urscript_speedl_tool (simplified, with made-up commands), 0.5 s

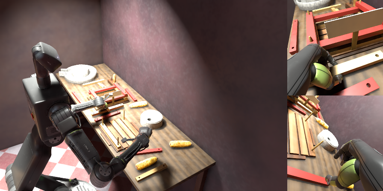R 52 1017 1113, 18 91 37, 1 -38 93, 30, tips 15 16 124, 15 78 125, 6 44 74, -10 40 66, -21 39 60. L -235 1141 1580, 41 87 26, 54 0 -84, 10, tips 15 -29 124, 15 -65 125, 6 -44 71, -10 -40 63, -21 -39 57. Base. Camera 1175, 3 53 84, 100 -5 0

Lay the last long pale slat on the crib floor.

right: speedl(in_tool([-0.147, -0.085, -0.034, -0.32, -0.10, -0.46]), a=5)
right: rq_move(175)
right: set_thumb([0.000, 0.000, 0.000])
right: set_index([0.000, 0.000, 0.000])
right: set_middle([0.000, 0.000, 0.000])
right: set_ring([0.000, 0.000, 0.000])
right: set_little([0.000, 0.000, 0.000])
left: speedl(in_tool([0.069, 0.044, -0.101, -0.31, 0.00, 0.56]), a=5)
left: rq_move(255)
left: set_thumb([0.000, 0.000, 0.000])
left: set_index([0.000, 0.000, 0.000])
left: set_middle([0.000, 0.000, -0.008])
left: set_ring([0.000, -0.001, -0.007])
left: set_little([0.000, -0.002, -0.007])
set_base([0.000, 0.000, 0.000])
